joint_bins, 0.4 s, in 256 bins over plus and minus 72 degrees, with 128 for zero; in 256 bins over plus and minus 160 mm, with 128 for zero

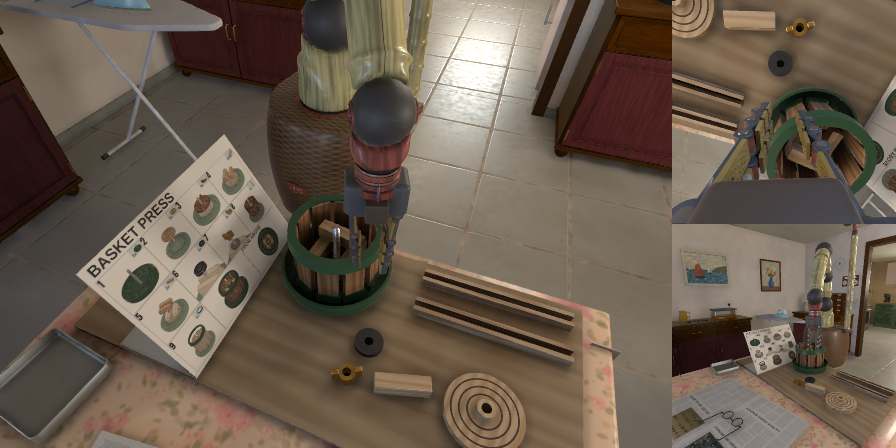R joints -39 10 33 96 1 42 9, 441 335 984, -1 0 -100, 50 -87 -1, 31. Torso joints 260. Base. Camera 852 516 1519, -60 -36 -71, -52 86 0

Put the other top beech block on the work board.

129 115 133 144 128 121 73 61 128 128 128 128
